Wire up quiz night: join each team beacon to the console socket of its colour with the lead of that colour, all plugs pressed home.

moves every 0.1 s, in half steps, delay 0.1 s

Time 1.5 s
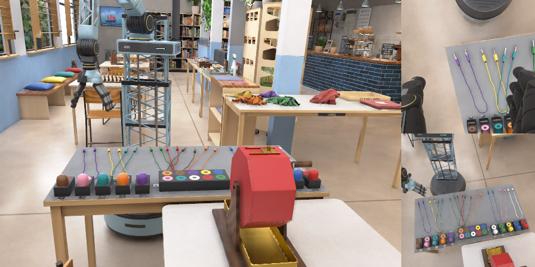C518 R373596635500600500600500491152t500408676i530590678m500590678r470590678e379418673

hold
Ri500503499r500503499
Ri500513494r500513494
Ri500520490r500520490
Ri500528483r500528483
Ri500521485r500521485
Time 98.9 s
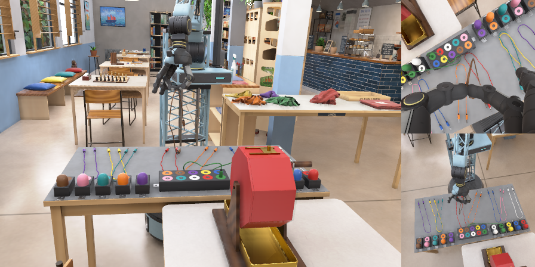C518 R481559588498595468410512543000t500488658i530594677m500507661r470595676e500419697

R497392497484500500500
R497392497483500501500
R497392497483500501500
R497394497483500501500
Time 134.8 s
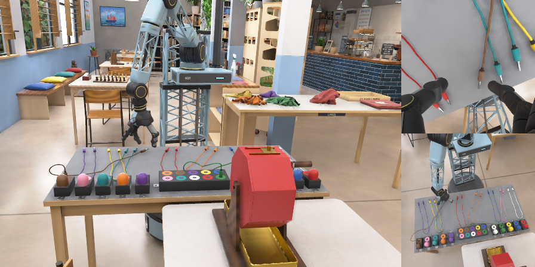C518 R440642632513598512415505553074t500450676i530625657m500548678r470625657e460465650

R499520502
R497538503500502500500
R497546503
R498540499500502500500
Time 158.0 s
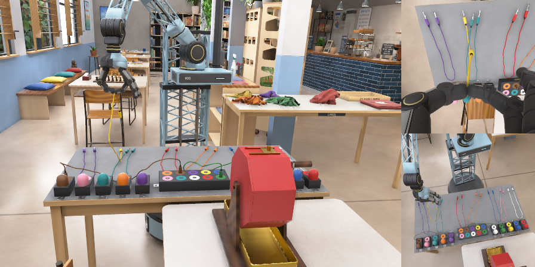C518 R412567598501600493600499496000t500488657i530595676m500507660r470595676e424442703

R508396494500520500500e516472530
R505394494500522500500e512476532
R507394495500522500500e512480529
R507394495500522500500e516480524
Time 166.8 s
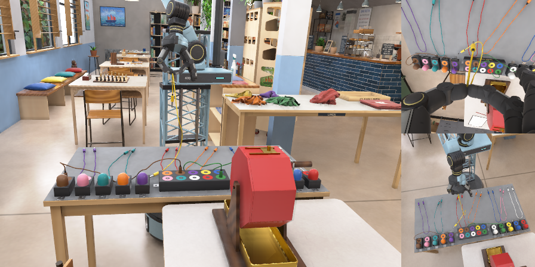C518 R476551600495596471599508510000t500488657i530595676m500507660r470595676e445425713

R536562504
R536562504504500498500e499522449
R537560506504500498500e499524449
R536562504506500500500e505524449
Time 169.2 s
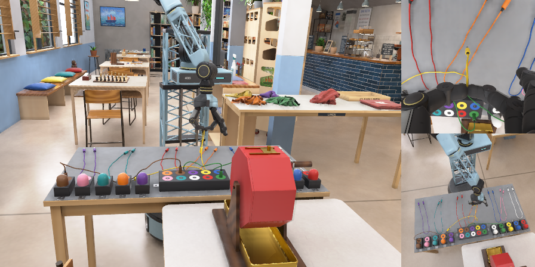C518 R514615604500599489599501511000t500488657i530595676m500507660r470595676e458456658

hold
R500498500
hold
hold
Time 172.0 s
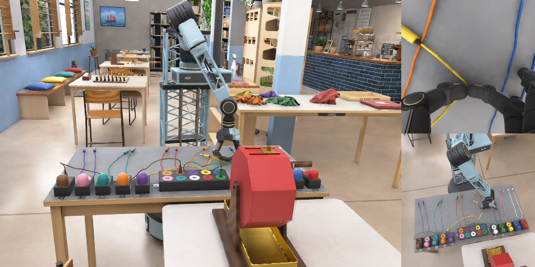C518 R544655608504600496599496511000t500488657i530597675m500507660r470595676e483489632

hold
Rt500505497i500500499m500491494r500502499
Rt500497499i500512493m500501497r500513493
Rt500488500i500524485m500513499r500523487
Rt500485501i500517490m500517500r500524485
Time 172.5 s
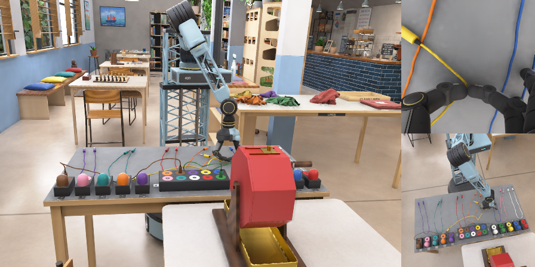C518 R544656608503600496599497511002t500485657i530609669m500510658r470608670e484489632

Ri500514489m500515502r500516488
Ri500508493m500508501r500508493
Rr500505496
hold
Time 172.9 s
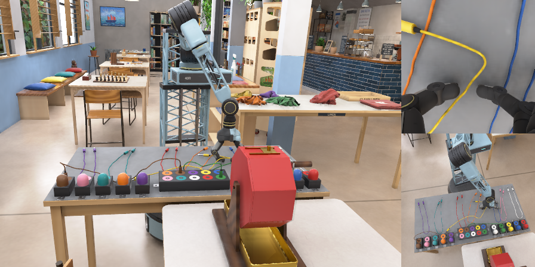C518 R544655608502600495599498511028t500473658i530623658m500525660r470622660e485489632

Rr500503497
hold
hold
hold
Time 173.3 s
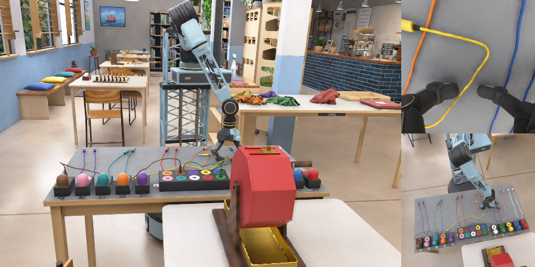C518 R544655608502600495599498511029t500472658i530624657m500525660r470625657e485489632

hold
R500498500
R500488500
R500476500
R500460500
R499444502
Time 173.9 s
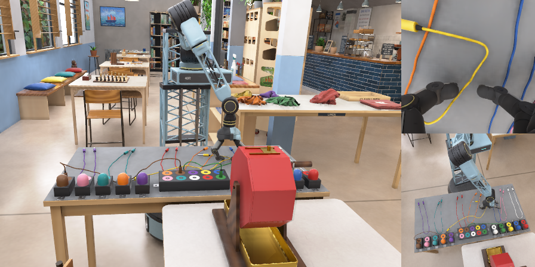C518 R544652607502600495599498511029t500472658i530624657m500525660r470625657e484485633

R499448502
R502470501
hold
hold
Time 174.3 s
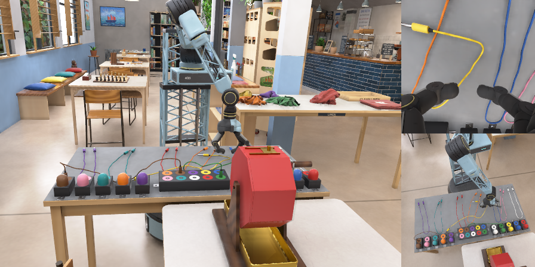C518 R544644608502600495599498511029t500472658i530624657m500525660r470625657e482480636

hold
R496500502499490502500
R496500502496480502500
R493500505493470502500
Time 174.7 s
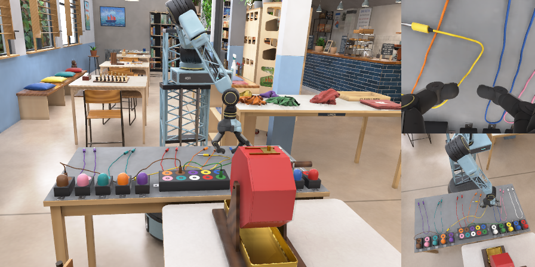C518 R544644608502600495599499513029t500472658i530624657m500525660r470625657e482480636

R493500508492464503500e502492504
R493500508492460503500e502492504
R493498505492460503500
R493498505493460505500
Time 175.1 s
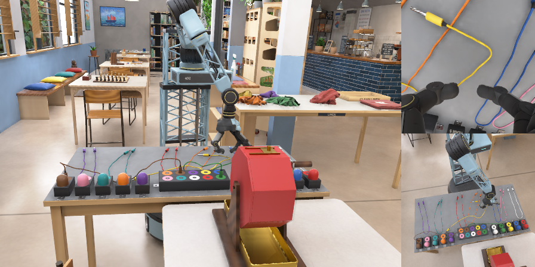C518 R543644609502600490593502537029t500472658i530624657m500525660r470625657e483479637

R493498505493460505500
R492500506492460503500
R492500506492462503500
R492500506493462505500
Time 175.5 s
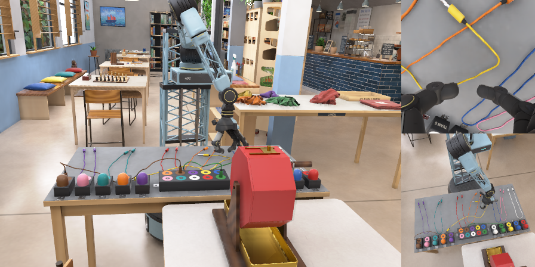C518 R541644610502599485577508564029t500472658i530624657m500525660r470625657e484476638

R493500505495460503500
R492500506495460503500
R490498505493460505500
R492498506493460505500
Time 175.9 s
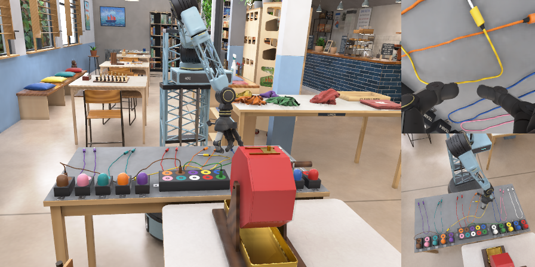C518 R540644611504598482558512580029t500472658i530624657m500525660r470625657e485474639

R492498506495460503500
R490500505495462503500
R490500505495462503500
R492500506495460503500
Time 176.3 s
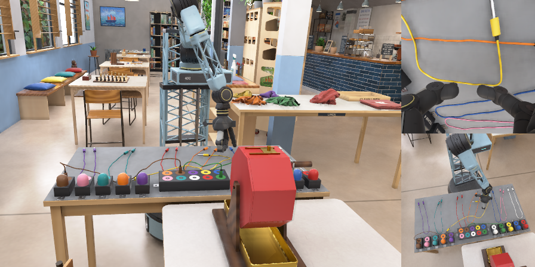C518 R538644612507598479530518594029t500472658i530624657m500525660r470625657e484472640

R492498506496460505500
R492498506495460506500
R493500505493460505500
R490500505495460503500
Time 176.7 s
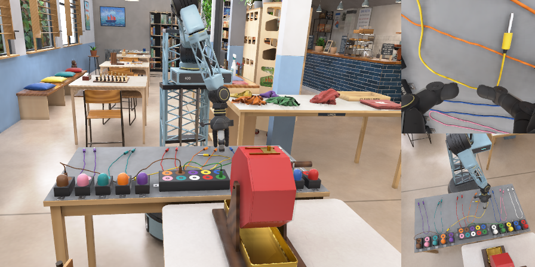C518 R537644613510597478501522597029t500472658i530624657m500525660r470625657e484471641

R489500506496462505500
R492498506496460505500
R493500505496460505500
R490498505496460505500
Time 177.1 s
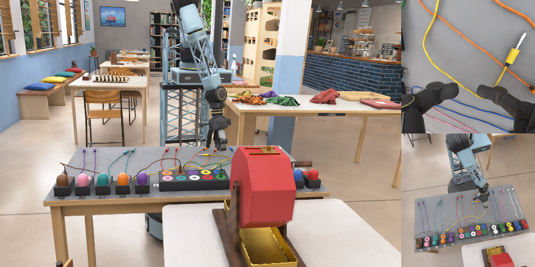C518 R535644614512597478477525594029t500472658i530624657m500525660r470625657e484470641

R490498505495460506500
R492498506495460506500
R492500506496462505500
R490500505496462505500
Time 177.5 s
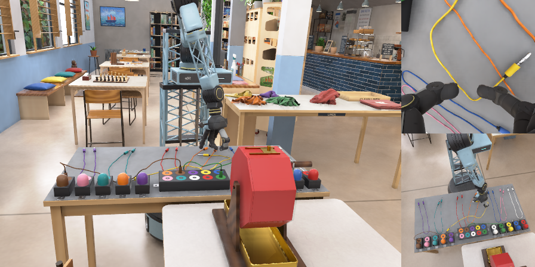C518 R533643616515596479447526581029t500472658i530624657m500525660r470625657e485468642

R490500505498460506500
R492498506496460507500
R493498505496460507500
R492500506496460505500
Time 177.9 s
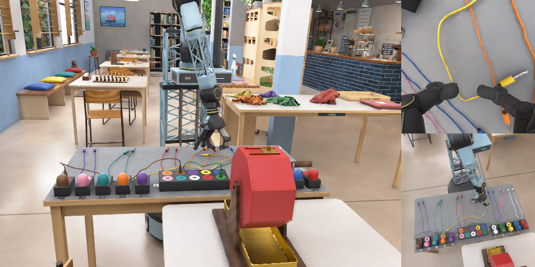C518 R532643616517597481428526564029t500472658i530624657m500525660r470625657e487466643

R492500503498460506500
R490500505498462506500
R495498503496462507500
R492498506496460507500
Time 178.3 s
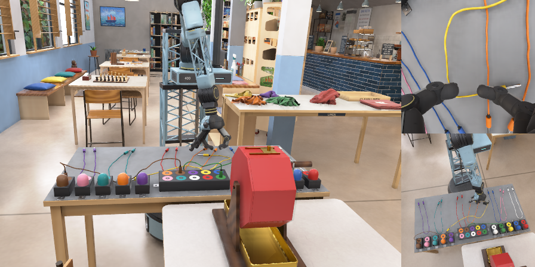C518 R530643618518597483410523538029t500472658i530624657m500525660r470625657e490465644

R490498505496460507500
R492500506498460509500
R493500505498462509500
R495500503499462507500
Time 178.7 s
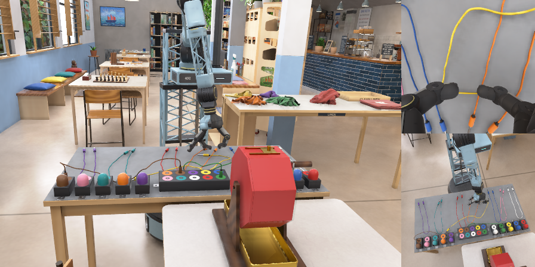C518 R528643619517598486402518510029t500472658i530624657m500525660r470625657e494463645

R492498503499462507500
R492498503498460509500
R493498505498460509500
R493500505498460509500
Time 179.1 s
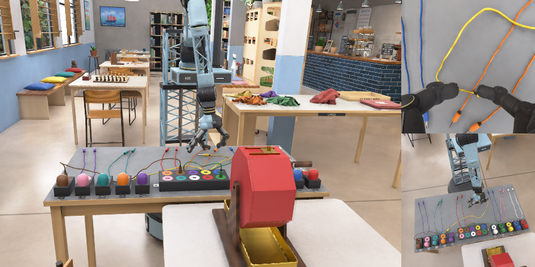C518 R527643620515598489402513482029t500472658i530624657m500525660r470625657e498462645

R493500505499464507500
R496500502500476506500
hold
hold
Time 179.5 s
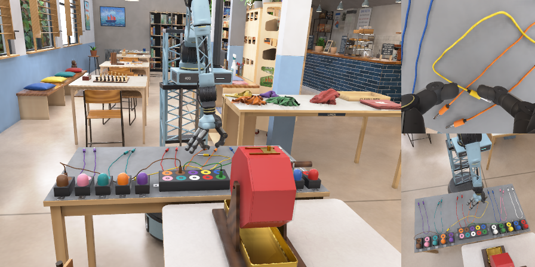C518 R526643620513599492408509462029t500472658i530624657m500525660r470625657e502462646

hold
R497498503499486504500
R496498505499470507500
R496498505501460508500
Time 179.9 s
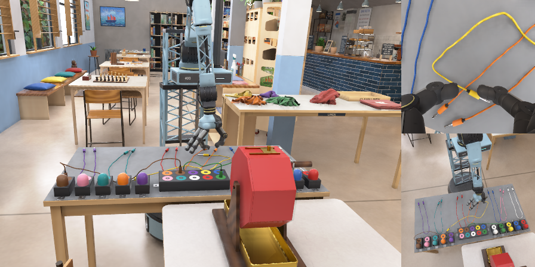C518 R525643621511599492410507456029t500472658i530624657m500525660r470625657e504461646

R493500505502460510500
R492500503502460513500
R496500505502462513500
R496500505501462511500
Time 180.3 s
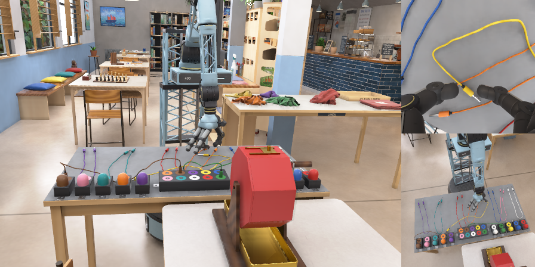C518 R524643622507600495424502435029t500472658i530624657m500525660r470625657e509461647

R492500503501462511500
R493498505504460511500
R496498505504460511500
R495500503502462513500
